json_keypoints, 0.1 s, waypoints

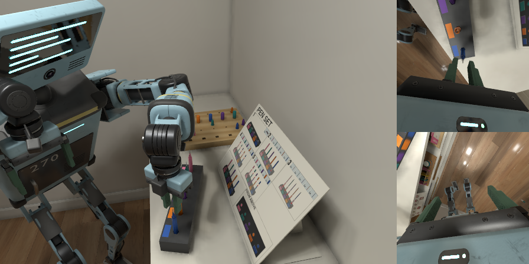R 347 -115 1065, 0 0 -100, 0 -100 0, 110. L 586 61 955, 0 0 -100, 100 9 0, 24. Base. Camera 952 -259 1489, -54 65 -54, 79 62 -4
{"right": {"points": [347.2, -114.8, 1185.2, 347.2, -49.8, 1065.2, 347.2, -179.8, 1065.2]}, "left": {"points": [585.1, 61.3, 1074.9, 607.6, 63.2, 955.0, 563.4, 59.1, 954.8]}, "base": [0.0, 0.0, 0.000]}

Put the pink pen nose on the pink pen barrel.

{"right": {"points": [347.1, -114.7, 1185.3, 347.1, -49.7, 1065.3, 347.1, -179.7, 1065.3]}, "left": {"points": [573.4, 77.5, 1094.9, 596.7, 78.9, 974.9, 549.6, 74.8, 975.0]}, "base": [-0.1, -0.1, 0.000]}
